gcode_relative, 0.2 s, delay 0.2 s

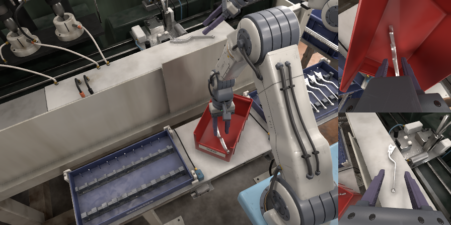R 948 33 301, 36 61 -70, 86 -50 0, 49. L 620 149 74, -19 6 -98, -28 -96 -1, 32. Camera 239 444 846, 58 -16 -80, -41 -91 -11

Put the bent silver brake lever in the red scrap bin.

T2 G91 G1 X-1.2 Y0.7 Z-7.6
